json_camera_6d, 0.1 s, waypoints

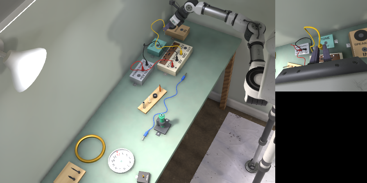R 165 -371 2074, -55 41 73, 47 -57 68, 13. Base. Camera 1669, -10 -58 -81
{"arm": {"position": [0.165, -0.371, 2.074], "rotation": [-0.691, -0.713, -0.117, 0.470, -0.567, 0.677], "gripper": 0.013}, "base": [0.000, 0.000, 0.000]}

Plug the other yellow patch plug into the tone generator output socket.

{"arm": {"position": [0.119, -0.349, 2.116], "rotation": [-0.774, -0.485, -0.407, 0.171, -0.779, 0.603], "gripper": 0.000}, "base": [0.000, 0.000, -0.001]}
